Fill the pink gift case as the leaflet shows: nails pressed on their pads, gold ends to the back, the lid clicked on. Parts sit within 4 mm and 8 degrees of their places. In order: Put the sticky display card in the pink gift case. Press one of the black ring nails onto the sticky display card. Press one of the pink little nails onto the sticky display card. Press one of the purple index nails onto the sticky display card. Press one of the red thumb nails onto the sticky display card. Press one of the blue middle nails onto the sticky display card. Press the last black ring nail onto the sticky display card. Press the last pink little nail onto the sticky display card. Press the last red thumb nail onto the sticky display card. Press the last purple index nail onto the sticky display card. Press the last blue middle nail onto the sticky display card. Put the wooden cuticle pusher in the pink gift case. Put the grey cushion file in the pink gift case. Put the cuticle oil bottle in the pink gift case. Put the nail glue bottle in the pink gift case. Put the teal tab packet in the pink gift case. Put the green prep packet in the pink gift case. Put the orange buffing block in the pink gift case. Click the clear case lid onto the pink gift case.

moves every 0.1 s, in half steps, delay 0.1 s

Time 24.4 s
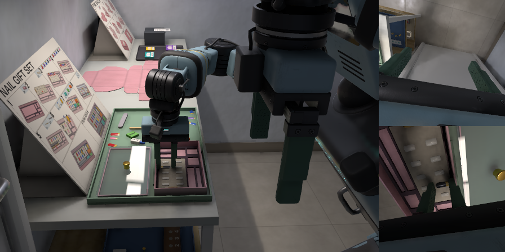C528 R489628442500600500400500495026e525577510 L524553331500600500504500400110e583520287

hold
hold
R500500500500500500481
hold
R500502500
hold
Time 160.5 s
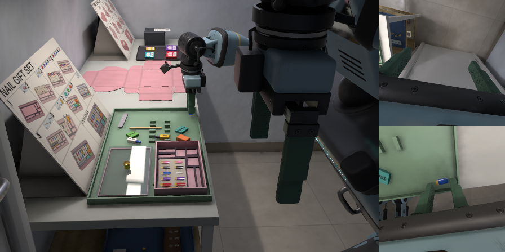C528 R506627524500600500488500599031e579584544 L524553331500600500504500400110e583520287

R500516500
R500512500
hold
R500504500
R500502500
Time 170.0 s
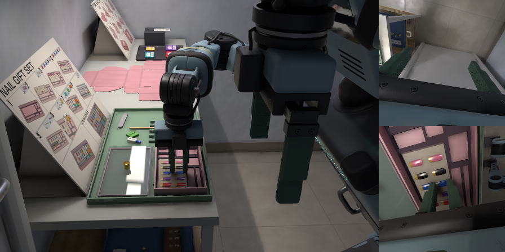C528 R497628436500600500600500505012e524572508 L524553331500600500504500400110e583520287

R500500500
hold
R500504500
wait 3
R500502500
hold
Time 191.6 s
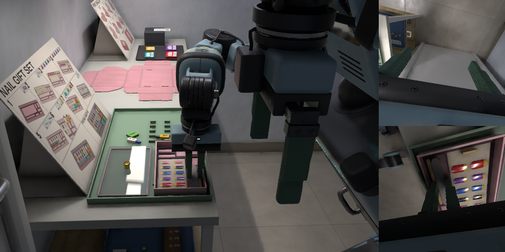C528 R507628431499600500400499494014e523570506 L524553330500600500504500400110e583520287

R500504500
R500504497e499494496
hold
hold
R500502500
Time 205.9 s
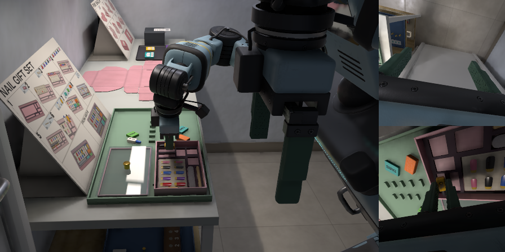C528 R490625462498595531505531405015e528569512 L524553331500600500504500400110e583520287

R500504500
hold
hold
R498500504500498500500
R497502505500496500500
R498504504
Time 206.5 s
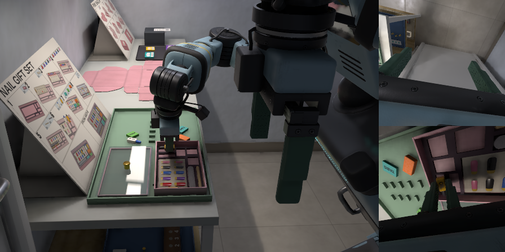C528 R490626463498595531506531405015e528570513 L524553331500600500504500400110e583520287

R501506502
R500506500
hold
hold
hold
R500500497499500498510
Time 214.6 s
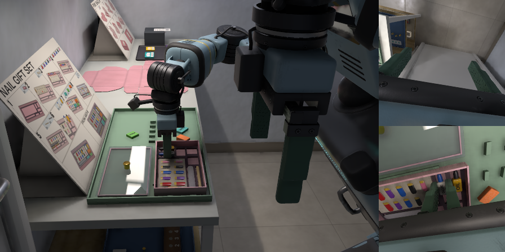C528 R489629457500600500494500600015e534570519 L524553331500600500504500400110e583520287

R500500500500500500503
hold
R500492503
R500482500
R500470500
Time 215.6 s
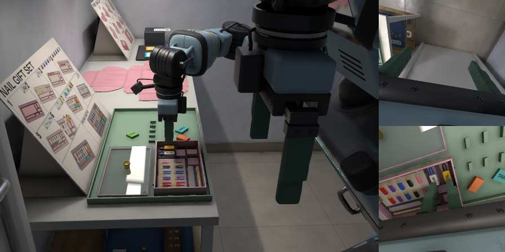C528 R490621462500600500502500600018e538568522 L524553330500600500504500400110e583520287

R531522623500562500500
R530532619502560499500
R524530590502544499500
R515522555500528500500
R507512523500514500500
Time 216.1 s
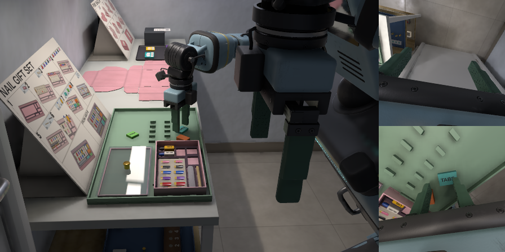C528 R498626491500600499551500586042e559576538 L524553331500600500504500400110e583520287

R501504507
hold
hold
R500504500
R500508500502498499500
R500508500
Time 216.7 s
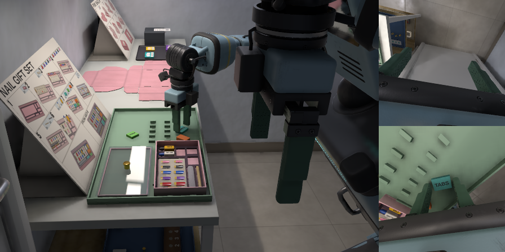C528 R499629495500600500556500583042e561577539 L524553331500600500504500400110e583520287

R500506500
R500504500
R500504500
hold
hold
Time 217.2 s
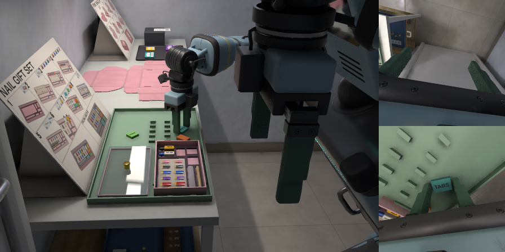C528 R498630495500600500555500583042e561578539 L524553331500600500504500400110e583520287

R500500500500500500488
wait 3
R500500500500500500494
hold
hold
R500484494
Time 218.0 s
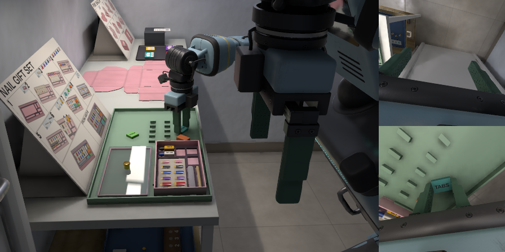C528 R498630495500600500555500583034e561578539 L524553331500600500504500400110e583520287

R501468486500494500500e493484495
R506456458500482500500e484474490
R511454427500470500500e469468482
R518470395500456500500
R522492371500446500500
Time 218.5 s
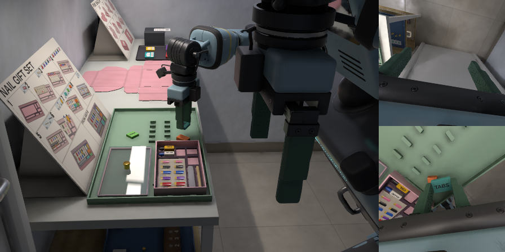C528 R500620483500600500540500592034e557573536 L524553331500600500504500400110e583520287

R520518370499446498500
R519534381499450498500e426484445
R515536413497462500500e445492455
R510530447497476500500e468502475
R503516476
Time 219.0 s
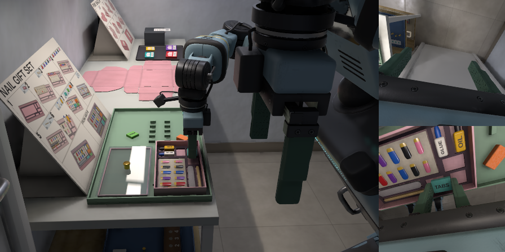C528 R506626453500600500497500600034e538567523 L524553330500600500504500400110e583520287

hold
R499500498
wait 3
R502502499
R502506499
R500508500
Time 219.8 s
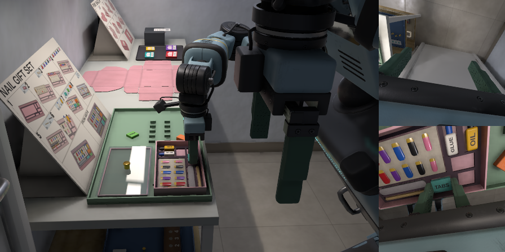C528 R506628451501600500495500600034e536568521 L524553331500600500504500400110e583520287

R500506500
hold
R500502500
hold
hold
hold
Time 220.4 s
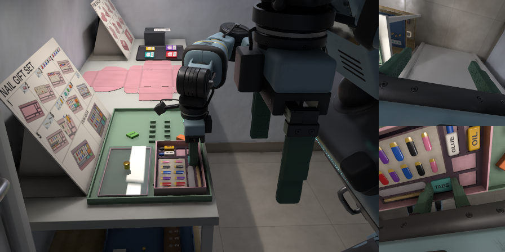C528 R506629451501600500495500600034e536569521 L524553331500600500504500400110e583520287

R500500500500500500510
R500500500500500500503
R500496500
R500488500
R494478505500504503500
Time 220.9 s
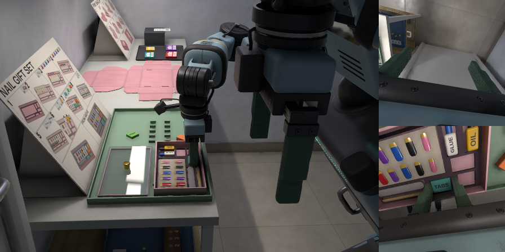C528 R506629451501600500495500600037e536569521 L524553331500600500504500400110e583520287

R480468517500510503500
R458466534500520500500
R432472556500534497500
R412482572500544500496e507498505
R403492580501550502500e500500500
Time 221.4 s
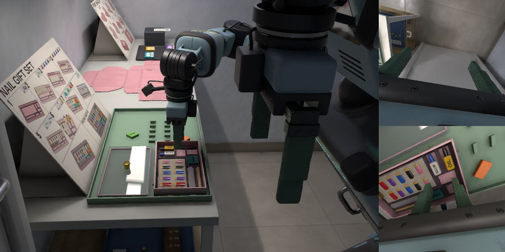C528 R494621460500600499515501599037e538567523 L524553331500600500504500400110e583520287

R398504584501552502500e492502494
R395516584500552500500
R405524576501548502500
R423530563501540502500
R447528543501526502500
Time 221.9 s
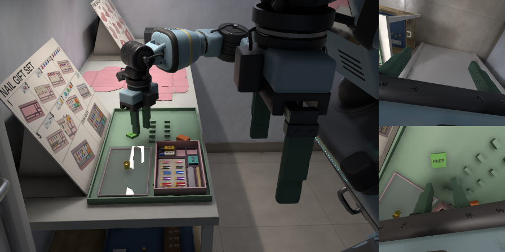C528 R468624482500600499559500581033e535569520 L524553331500600500504500400110e583520287

R473522521501514502500
R490514506
R497506503
hold
hold
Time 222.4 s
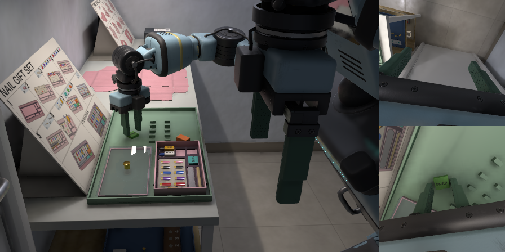C528 R462628486500600500566500575033e532571518 L524553331500600500504500400110e583520287

hold
R500504500
R500508500
R500508500
R500508500
hold
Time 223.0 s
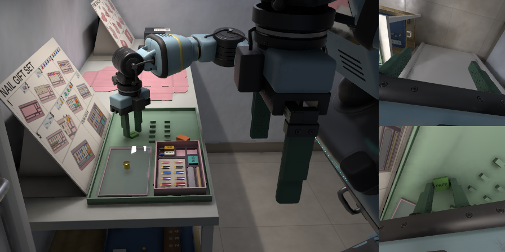C528 R462629486500600500566500575033e532572518 L524553331500600500504500400110e583520287

R500504500
hold
hold
R500500500500500500488
hold
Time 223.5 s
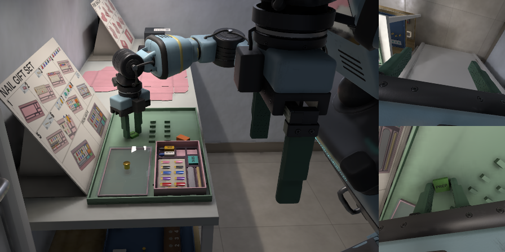C528 R462630486500600500566500575033e532572518 L524553331500600500504500400110e583520287

hold
hold
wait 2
R515474490500494500500
R534448479500482500500
R564434464502468499500
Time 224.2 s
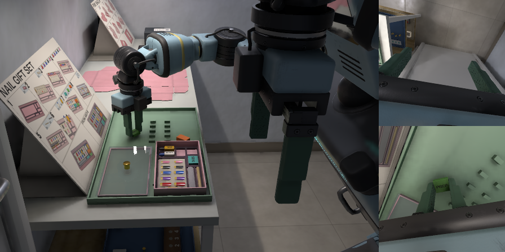C528 R464626485500600500563501578027e533571519 L524553331500600500504500400110e583520287

R589436450502454499500e538470526
R607460440500444500500e540480529
R616492435499440498500e532498525
R610514438499442496500e527504522
R599524444499448496500
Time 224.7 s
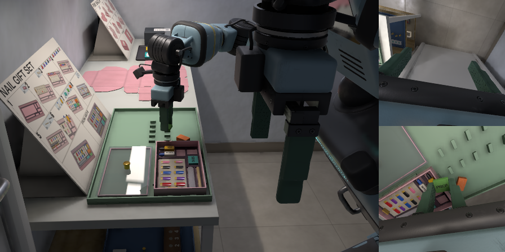C528 R491616470499600500520500598027e542566526 L524553331500600500504500400110e583520287

R574532458499462498500
R546536474499476498500
R521536487
R506532498
R500522500500500500500
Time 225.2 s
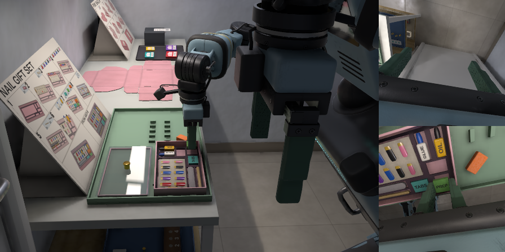C528 R505625462500600500495500600027e544569528 L524553331500600500504500400110e583520287

R500514500
hold
hold
hold
R503502500
R503504500
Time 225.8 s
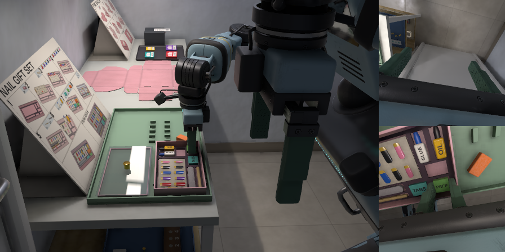C528 R505628462500600500495500600027e544571528 L524553331500600500504500400110e583520287

R501506502
R501508502
R500508500
hold
hold
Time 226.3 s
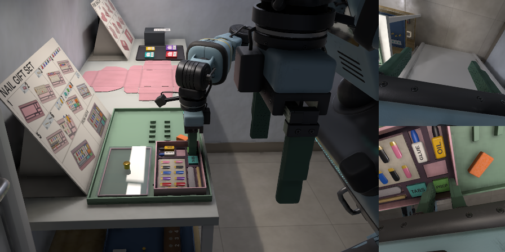C528 R506629462500600500495500600027e544571528 L524553331500600500504500400110e583520287

R500502497500500500510
R500502497500500500503
hold
R500500500
R499496498
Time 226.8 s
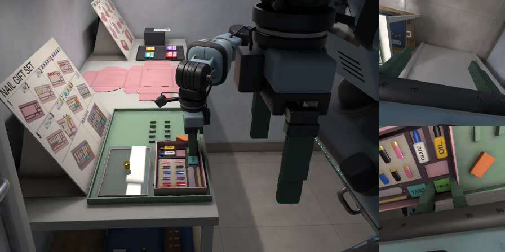C528 R506629462500600500495500600030e544571528 L524553331500600500504500400110e583520287

R500490497
R500482497
R502478496500498500500
R500478500500496500500
R497480505500490500500
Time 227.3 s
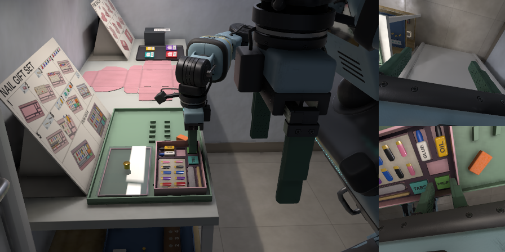C528 R506626461500600500494500600030e544570528 L524553331500600500504500400110e583520287

R493476522500472500500e514490507
R487474537500450500512e521500516
R483482551500430500500e524524522
R483498560500420500500e527528522
R483514557500424500500
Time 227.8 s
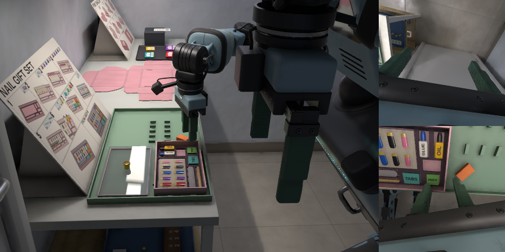C528 R504620467500600500466500594041e548571531 L524553331500600500504500400110e583520287

R485526547500436500500
R492532531500458500500
R496528514500480500500
R498516504501492502500
hold
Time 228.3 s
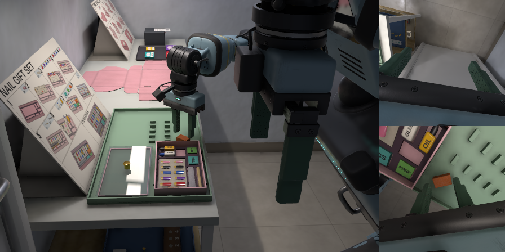C528 R500626480500600500420500561042e553576535 L524553331500600500504500400110e583520287

R500500500500500500500
hold
hold
R500504500
R499508498
R499512498
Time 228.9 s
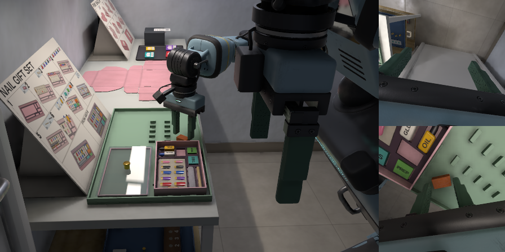C528 R500627480500600500420500560042e553577535 L524553331500600500504500400110e583520287

R500512500
R502508499
R502504499
R500502500
hold
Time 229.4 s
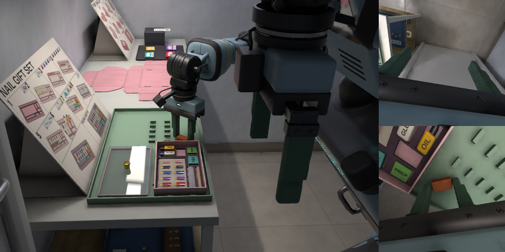C528 R500629480500600500420500560042e553578535 L524553331500600500504500400110e583520287

R500500500500500500488
R500500500
hold
hold
R500500500500500500494
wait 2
R500486497500504500500
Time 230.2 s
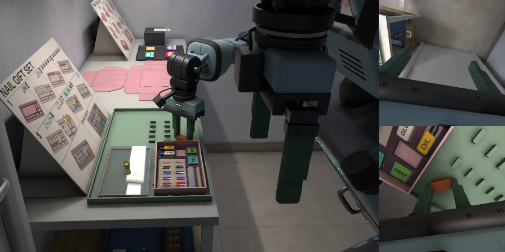C528 R500630480500600500420500560035e553578535 L524553331500600500504500400110e583520287

R499470493500510500500
R497456479500530500500
R496450461500550500500e471472478
R494462444502570499500e464464473
R495480436502584499500
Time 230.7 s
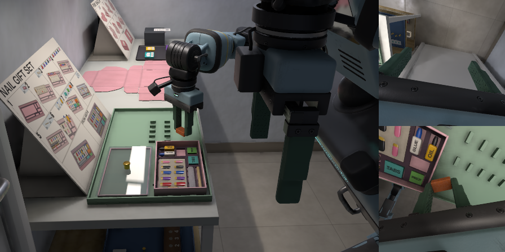C528 R499620473500600500441500581035e549574532 L524553331500600500504500400110e583520287

R496502440500578500500
R495520451498562501500
R497532471498540501500
R500536487500518500500
R500530497500506500500
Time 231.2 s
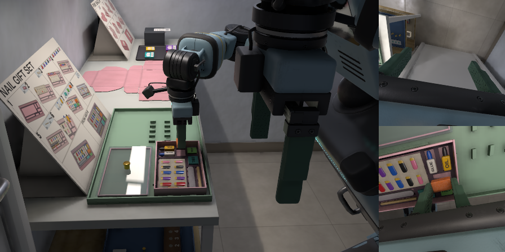C528 R498622461500600500492500600035e540570525 L524553331500600500504500400110e583520287

R500522500
R500512500
hold
R500500500
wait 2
R500500503500502500500
R500502506
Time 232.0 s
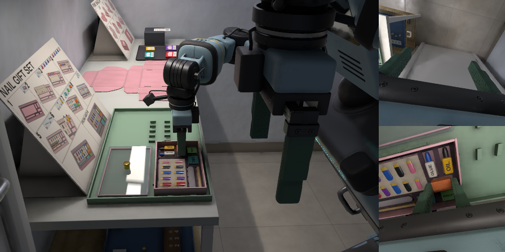C528 R498627460500600500495500600035e539572525 L524553331500600500504500400110e583520287

R501506504
R501508502
R500506500
R499504498
hold
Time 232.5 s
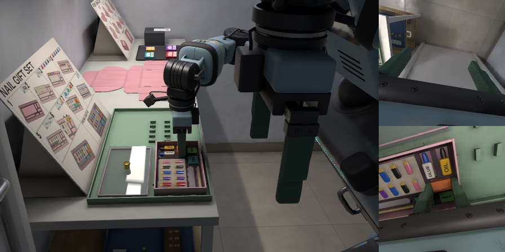C528 R498629461500600500495500600035e540573526 L524553331500600500504500400110e583520287

hold
R502500499500500500510
R500500497500500500503
hold
hold
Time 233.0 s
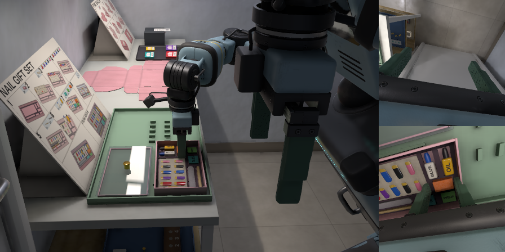C528 R498629460500600500495500600044e539573525 L524553331500600500504500400110e583520287

R500494500
R502486499
R500480497
R498476494e498482494
R482478489
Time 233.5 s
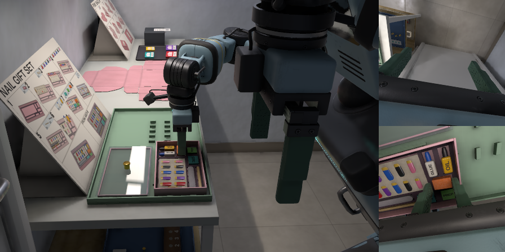C528 R498626460500600500495500600038e539572525 L524553331500600500504500400110e583520287

R463480479
R429482460
R399484444500500500492
R386498437
R391510440498500501500e435498405
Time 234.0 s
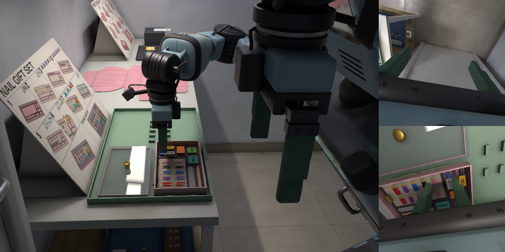C528 R484621452500600500495500600030e529568513 L524553331500600500504500400110e583520287

R419516454
R450514472
R475508490
R493504498
hold
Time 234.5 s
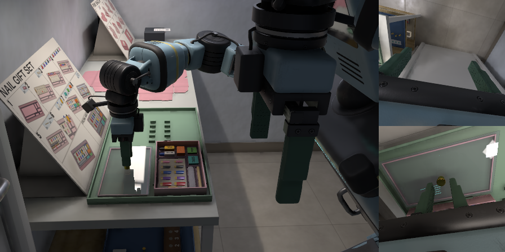C528 R465624441501600500496500600030e518569496 L524553331500600500504500400110e583521287

R500500500
hold
R499506498
R499514498
R499518498
R500518500
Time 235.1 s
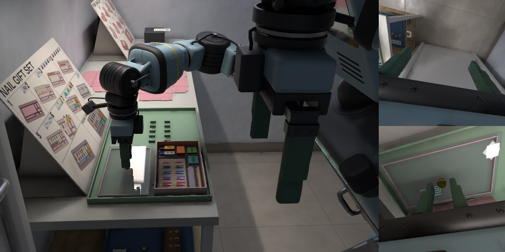C528 R464625441500600500495500600030e518570496 L524553331500600500504500400110e583521287

R502514499
R500508500
hold
hold
R500500500501500502478
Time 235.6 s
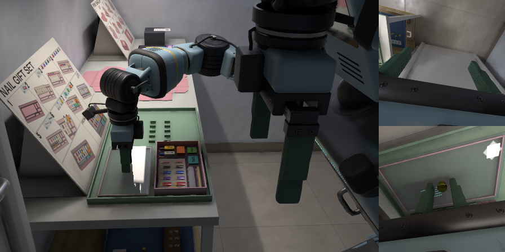C528 R464628441500600500496500600030e518572496 L524553331500600500504500400110e583521287

hold
R500500500500500500500
hold
hold
hold
R500480500
